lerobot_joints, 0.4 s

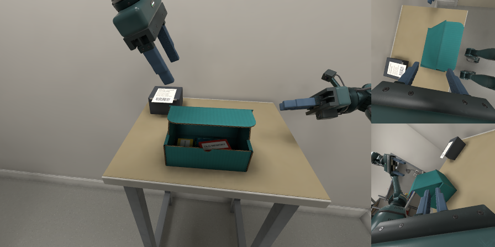R joints 62 36 -32 53 -51 96 -31, 568 -215 136, -5 99 -15, 71 -7 -70, 14. L joints 133 37 -103 94 -55 75 -34, 465 85 266, 24 -37 -90, -97 -2 -26, 69. Torso joints 285. Base. Camera 116 11 377, 81 10 -58, 12 -99 0
{"right_j1.pos": 62.1, "right_j2.pos": 36.1, "right_j3.pos": -32.0, "right_j4.pos": 53.0, "right_j5.pos": -50.7, "right_j6.pos": 95.6, "right_j7.pos": -30.9, "right_grip.pos": 13, "left_j1.pos": 133.3, "left_j2.pos": 36.6, "left_j3.pos": -102.9, "left_j4.pos": 94.4, "left_j5.pos": -55.2, "left_j6.pos": 75.0, "left_j7.pos": -34.3, "left_grip.pos": 63, "t1.pos": 284.9, "forward.pos": 0.0, "left.pos": 0.0, "turn_left.pos": 0.0}

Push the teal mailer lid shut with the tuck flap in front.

{"right_j1.pos": 71.3, "right_j2.pos": 27.4, "right_j3.pos": -37.0, "right_j4.pos": 35.8, "right_j5.pos": -60.9, "right_j6.pos": 98.0, "right_j7.pos": -53.4, "right_grip.pos": 13, "left_j1.pos": 132.3, "left_j2.pos": 25.0, "left_j3.pos": -103.0, "left_j4.pos": 90.3, "left_j5.pos": -55.2, "left_j6.pos": 70.2, "left_j7.pos": -28.4, "left_grip.pos": 63, "t1.pos": 284.2, "forward.pos": 0.2, "left.pos": 0.0, "turn_left.pos": 0.0}
